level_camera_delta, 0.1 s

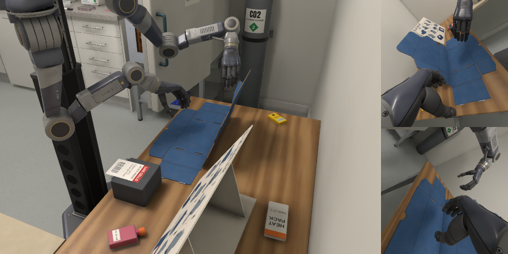R -56 603 1026, 42 88 -23, 60 -8 80, 53, tips 15 13 124, 21 81 125, 4 81 126, -12 81 122, -27 83 109. L 153 575 1228, 0 100 -5, 11 5 99, 66, tips 15 -4 126, 21 -85 125, 4 -86 125, -12 -87 122, -28 -93 108. Base. Camera 1507, 0 56 83, 100 1 0

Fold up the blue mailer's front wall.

R475510488510517519499t500500500i501500500m500501500r500500500 L478502478500507500494t500496499i500505500m500504500r500504500l500507501 B500500500
